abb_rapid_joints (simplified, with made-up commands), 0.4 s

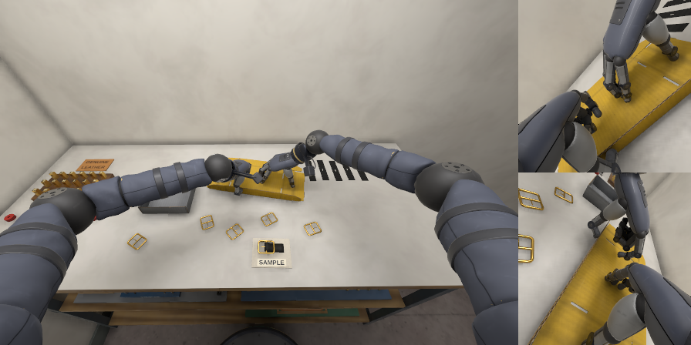R joints 76 25 -95 62 116 -48 -57, 618 -67 14, 3 2 -100, 18 98 2, 96, tips 16 -11 124, 20 103 125, 5 104 124, -12 101 122, -28 99 105. L joints 66 30 -84 93 36 -58 56, 601 55 23, 7 -2 -100, -95 31 -7, 35, tips 17 -12 110, 15 -80 110, 7 -43 75, -10 -40 66, -22 -39 60. Torso joints 721. Base. Head 0 46. Camera 123 0 574, 70 0 -72, 0 -100 0
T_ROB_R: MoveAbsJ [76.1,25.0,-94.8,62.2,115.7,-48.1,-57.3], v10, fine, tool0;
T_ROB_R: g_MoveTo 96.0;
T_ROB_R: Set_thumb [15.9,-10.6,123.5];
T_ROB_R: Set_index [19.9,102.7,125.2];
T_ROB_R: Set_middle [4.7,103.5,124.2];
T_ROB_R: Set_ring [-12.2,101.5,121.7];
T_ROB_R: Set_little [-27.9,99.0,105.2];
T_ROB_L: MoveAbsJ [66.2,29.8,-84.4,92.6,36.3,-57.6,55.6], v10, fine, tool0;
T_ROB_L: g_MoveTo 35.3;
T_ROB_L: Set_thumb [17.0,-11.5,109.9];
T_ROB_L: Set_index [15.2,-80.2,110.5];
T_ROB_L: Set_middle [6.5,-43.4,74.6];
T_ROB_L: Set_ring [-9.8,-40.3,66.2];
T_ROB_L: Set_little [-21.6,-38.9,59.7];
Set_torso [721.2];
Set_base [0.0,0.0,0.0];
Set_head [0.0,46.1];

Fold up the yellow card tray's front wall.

T_ROB_R: MoveAbsJ [74.2,22.7,-95.7,57.5,115.7,-49.8,-59.4], v50, fine, tool0;
T_ROB_R: g_MoveTo 82.9;
T_ROB_R: Set_thumb [15.9,5.4,126.5];
T_ROB_R: Set_index [20.9,101.0,125.2];
T_ROB_R: Set_middle [4.9,83.0,128.1];
T_ROB_R: Set_ring [-12.7,101.7,121.6];
T_ROB_R: Set_little [-28.3,100.3,104.4];
T_ROB_L: MoveAbsJ [66.6,26.8,-84.0,82.7,39.9,-52.8,49.9], v100, fine, tool0;
T_ROB_L: g_MoveTo 33.0;
T_ROB_L: Set_thumb [14.9,-14.1,108.9];
T_ROB_L: Set_index [15.2,-80.2,110.0];
T_ROB_L: Set_middle [6.5,-43.5,74.6];
T_ROB_L: Set_ring [-9.8,-40.4,66.7];
T_ROB_L: Set_little [-21.4,-38.9,59.8];
Set_torso [719.8];
Set_base [0.1,0.0,0.0];
